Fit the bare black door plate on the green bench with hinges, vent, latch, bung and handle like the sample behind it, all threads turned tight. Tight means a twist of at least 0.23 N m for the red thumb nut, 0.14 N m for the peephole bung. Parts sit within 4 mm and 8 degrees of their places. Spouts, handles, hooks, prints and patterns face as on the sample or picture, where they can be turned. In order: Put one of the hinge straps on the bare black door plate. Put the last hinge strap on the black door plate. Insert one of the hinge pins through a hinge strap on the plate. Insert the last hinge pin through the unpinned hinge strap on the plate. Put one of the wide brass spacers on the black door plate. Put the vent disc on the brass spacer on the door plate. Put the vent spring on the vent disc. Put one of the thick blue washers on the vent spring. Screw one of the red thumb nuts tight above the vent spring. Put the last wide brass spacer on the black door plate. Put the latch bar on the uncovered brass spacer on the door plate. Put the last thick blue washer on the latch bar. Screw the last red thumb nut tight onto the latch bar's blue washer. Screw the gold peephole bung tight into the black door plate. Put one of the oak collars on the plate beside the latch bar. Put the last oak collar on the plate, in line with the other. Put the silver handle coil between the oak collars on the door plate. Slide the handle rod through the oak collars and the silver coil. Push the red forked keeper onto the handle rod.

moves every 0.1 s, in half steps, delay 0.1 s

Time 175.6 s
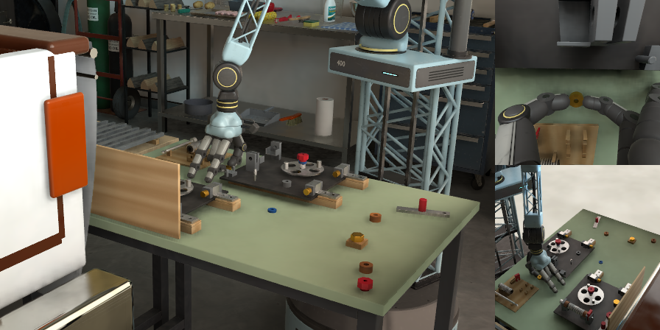C519 R489672738500600500443500418019t500476657i530622659m500517659r470621660e537497745

Rt500511496m500484493r500492506
Ri500492506m500485493r500492506
Ri500492506r500492506
Ri500492506m500484492r500492506
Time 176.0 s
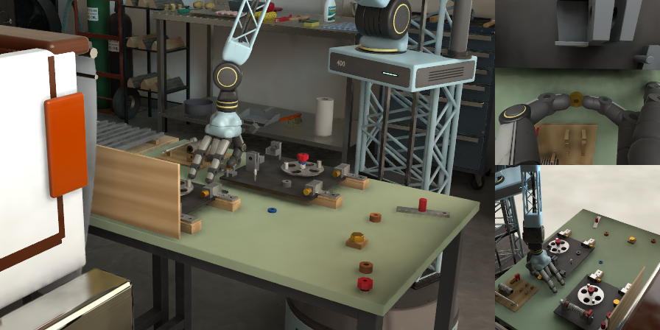C519 R488672737499600499443499418017t500477657i530618663m500517659r470618663e536497746

hold
R504500504
R504492504i500492506r500492506
R504478502
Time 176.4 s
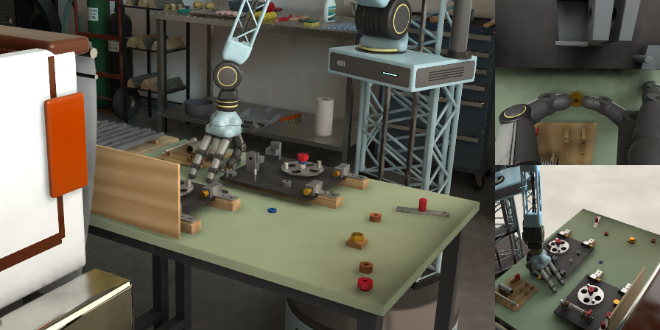C519 R489671738499600499443499418017t500477657i530614666m500517659r470614666e537496747

R504460496i500492505r500492505
R506442488502496500500i500494504r500492505e550466489
R511430478502492500500i500495503r500493504
R517432468500486500500i500495503r500493504
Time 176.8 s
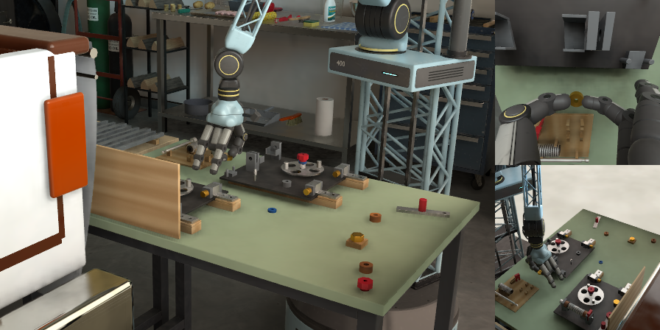C519 R490660735500600500446499416017t500477657i530606671m500517659r470604672e546489746

R519442462500478500500
R521456458500470500500
R521468454500464500500i500498501r500497501
R523478455500462500500
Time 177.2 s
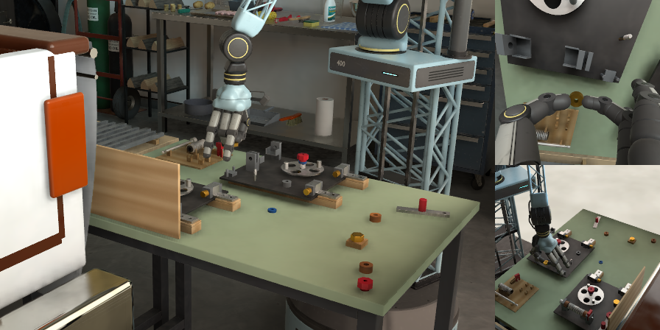C519 R495649726499600499465499406017t500477657i530602673m500517659r470599675e555482747

R523482453500464500500
R523488451500464500500i500498501r500497501
R525492451498462500500e512498492
R525498453498462498500
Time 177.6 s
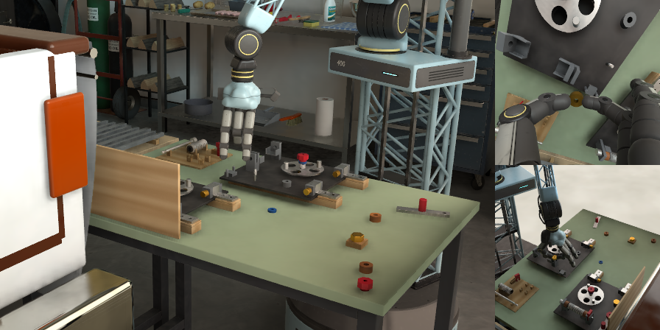C519 R500647716500600499493499400017t500477657i530600674m500517659r470596676e558480746

R525502451498464500500
R523510453498464500500
R523516455498464500500
R521522458498464500500
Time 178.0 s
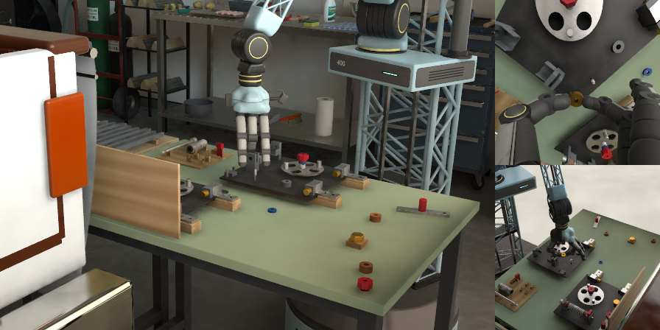C519 R506648705500600498521498402017t500477657i530600674m500517659r470595676e559482743

R519526464498466500500
R513526474500474500500
R508520484500482500500
R506512490498488500500
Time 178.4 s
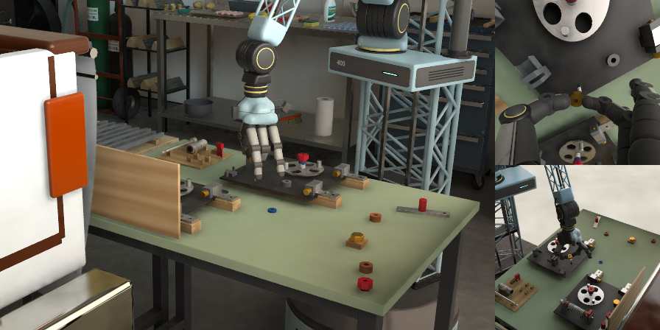C519 R509654699501600498541498409017t500477657i530600674m500517659r470595676e556486740

hold
R500500500
hold
hold
hold
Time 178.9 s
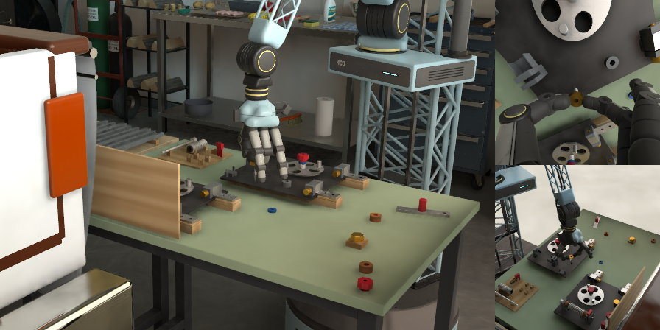C519 R509654698501600497543497410017t500477657i530600674m500517659r470595676e556486741

hold
R500504500498500498500
R500508500496500498500
R500512500494500498500
R502514500494500498500
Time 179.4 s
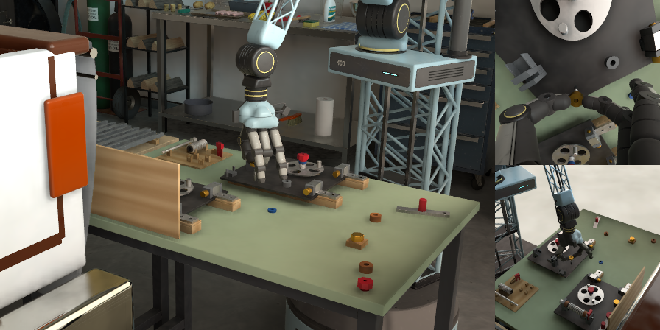C519 R509657698502600494542494410017t500477657i530600674m500517659r470595676e553487742

R500518502496500498500
R500522500
R500526500498500498500
R500528500496500498500
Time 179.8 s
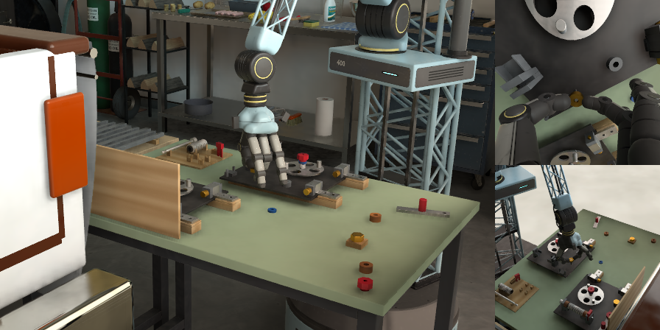C519 R509661698504600493542492410017t500477657i530600674m500517659r470595676e548490743

R500524500
R500516500498500500500
R500508500
R500502500
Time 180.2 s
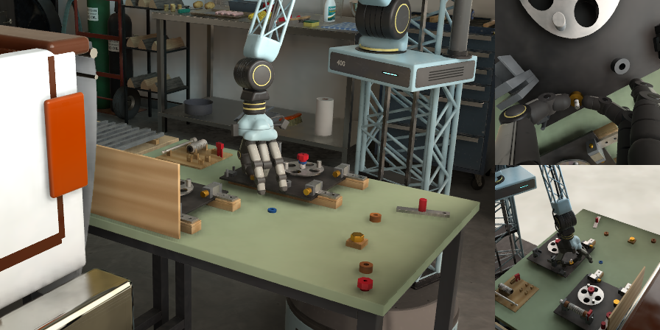C519 R509665698504600491542490410017t500477657i530600674m500517660r470595676e545493743

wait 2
Rt500505498m500492496
Rt500500499m500499500
Rt500499500m500501500
hold
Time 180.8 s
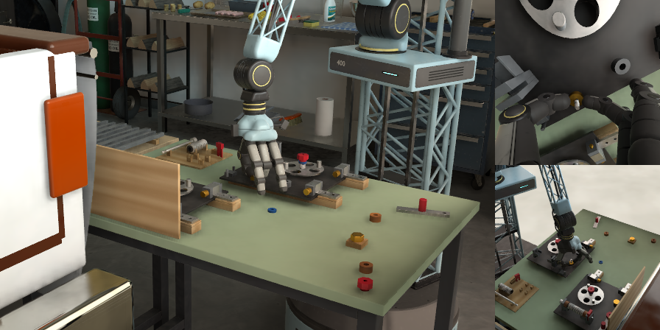C519 R509665698504600491542490410020t500475658i530600675m500518660r470595676e545493743

Rt500499500
Rm500501499
Rt500495500i500502499m500505500r500502499
Rt500491500i500513492m500511500r500515492
